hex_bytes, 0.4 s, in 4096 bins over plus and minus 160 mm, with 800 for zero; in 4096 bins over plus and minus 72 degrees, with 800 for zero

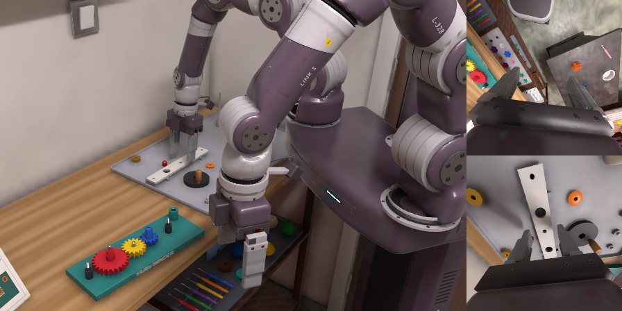R -112 696 1260, -6 99 -9, 82 0 -57, 51. L 32 510 600, 0 100 0, 36 0 -93, 94. Base. Camera 743, 2 48 87, 100 -5 0

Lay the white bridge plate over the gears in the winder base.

8158078CD80080080073F800800800800800800000800800800
